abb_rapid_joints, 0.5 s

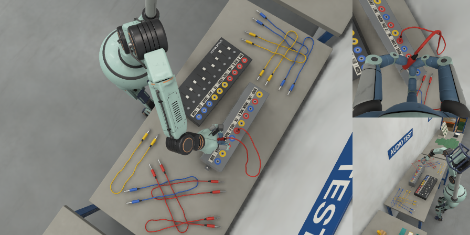R joints 36 21 99 60 60 -15, 524 -170 1088, 53 48 -70, 60 -80 -9, 8, tips 0 -17 131, 8 7 130, -5 7 131. Torso joints 277. Base. Camera 433 -377 2143, -11 17 -98, 84 54 0
MoveAbsJ [36.3,20.9,98.8,59.9,60.2,-15.2], vmax, fine, tool0;
g_MoveTo 7.8;
Set_thumb [0.0,-16.5,131.4];
Set_index [7.5,7.1,129.8];
Set_middle [-5.4,7.0,131.2];
Set_torso [276.8];
Set_base [0.0,0.0,0.0];

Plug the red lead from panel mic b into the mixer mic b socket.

MoveAbsJ [27.7,13.5,121.1,85.0,62.1,-39.3], vmax, fine, tool0;
g_MoveTo 0.0;
Set_thumb [0.0,-1.4,121.5];
Set_index [-3.4,-5.7,116.8];
Set_middle [1.5,-9.1,120.2];
Set_base [0.0,0.1,0.0];
